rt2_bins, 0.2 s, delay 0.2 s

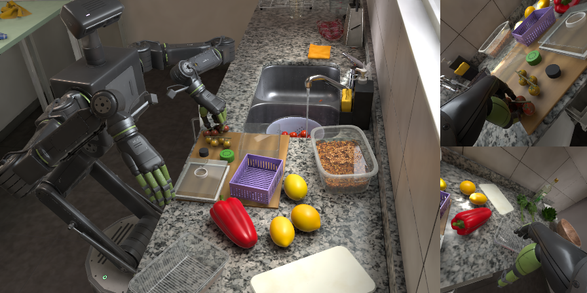R 464 -416 186, 0 1 -100, 91 -42 0, 96, tips 15 -12 123, 21 106 124, 4 106 125, -13 107 122, -28 104 102. L 398 67 30, 7 -1 -100, -99 14 -7, 14, tips 16 -27 124, 16 -67 125, 6 -43 74, -10 -40 66, -21 -39 59. Base. Camera 969 -1084 859, -36 74 -58, 92 38 -8

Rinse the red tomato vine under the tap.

0 128 128 128 128 128 128 0 128 128 128 128 128 128 128 128 128 128 128 128 128 128 128 128 128 128 128 128 128 212 128 128 128 128 128 128 128 128 128 128 128 128 128 128 128 128 128 128
